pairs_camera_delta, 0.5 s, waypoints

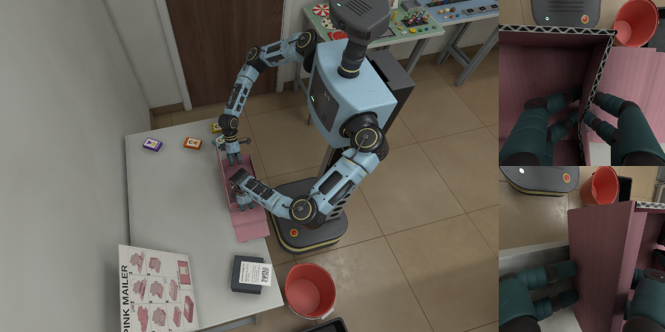R -66 -1 1420, 12 86 49, 20 46 -86, 8, tips 19 -12 106, 19 13 107, -19 13 107, -19 -11 105. L -18 163 1310, 7 51 86, 27 82 -50, 0, tips 17 7 127, 19 -5 127, -19 -6 127, -19 6 127. Base. Camera 2016, -1 -53 -85

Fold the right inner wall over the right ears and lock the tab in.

R: position x=+0 y=+7 z=+12 rotation rx=-0.3 ry=+0.1 rz=-0.1 grip=+5 thumb thumb_x=+0 thumb_y=-3 thumb_z=+3 index index_x=+0 index_y=+2 index_z=+4 middle middle_x=+0 middle_y=+2 middle_z=+4 ring ring_x=+0 ring_y=-4 ring_z=+5 | L: position x=+1 y=+7 z=+5 rotation rx=+0.0 ry=+0.7 rz=-0.6 thumb thumb_x=+1 thumb_y=-21 thumb_z=-13 index index_x=+0 index_y=+31 index_z=-24 middle middle_x=+0 middle_y=+33 middle_z=-25 ring ring_x=+0 ring_y=-33 ring_z=-25 | base forward=+0 left=+0 turn_left=+0.0
